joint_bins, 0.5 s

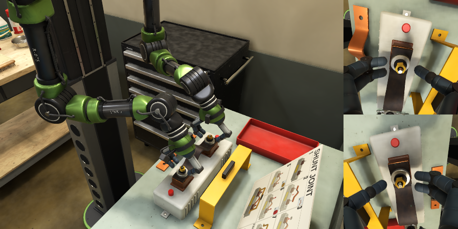R joints -24 -12 113 -20 -66 -149, 428 -103 989, 0 0 -100, -100 8 0, 47, tips 0 -33 129, 12 31 131, -12 31 131. L joints -28 -10 111 -23 -68 -144, 429 78 989, 0 0 -100, 100 9 0, 47, tips 0 32 130, 12 -31 131, -12 -31 131. Torso joints 816. Base. Camera 755 -584 1683, -47 63 -62, 81 58 -2

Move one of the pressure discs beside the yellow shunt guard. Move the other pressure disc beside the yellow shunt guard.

133 130 119 143 135 107 95 128 128 128 128 128 128 128 128 128 134 130 119 144 137 107 95 128 128 128 128 128 128 128 128 128 128 128 128 128
